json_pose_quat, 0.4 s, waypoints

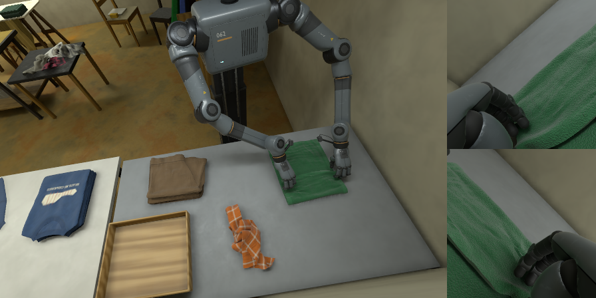R 539 85 26, 7 0 -100, 99 10 7, 38, tips 17 19 123, 26 74 125, 6 74 125, -15 74 121. L 576 332 28, 8 0 -100, -98 19 -7, 38, tips 17 -19 124, 26 -74 125, 6 -74 124, -15 -74 121. Base. Camera 896 -260 999, -56 9 -82, 30 95 -10
{"right": {"position": [0.539, 0.085, 0.026], "rotation": [0.028, 0.672, 0.740, 0.022], "gripper": 0.038, "thumb": [0.017, 0.019, 0.123], "index": [0.026, 0.074, 0.125], "middle": [0.006, 0.074, 0.125], "ring": [-0.015, 0.074, 0.121]}, "left": {"position": [0.576, 0.332, 0.028], "rotation": [0.030, -0.636, 0.771, -0.023], "gripper": 0.038, "thumb": [0.017, -0.019, 0.124], "index": [0.026, -0.074, 0.125], "middle": [0.006, -0.074, 0.124], "ring": [-0.015, -0.074, 0.121]}, "base": [0.000, 0.000, 0.000]}

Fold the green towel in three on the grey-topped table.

{"right": {"position": [0.491, 0.082, 0.114], "rotation": [0.016, 0.738, 0.675, 0.010]}, "left": {"position": [0.531, 0.337, 0.117], "rotation": [0.019, -0.653, 0.757, -0.016], "middle": [0.006, -0.075, 0.124]}}
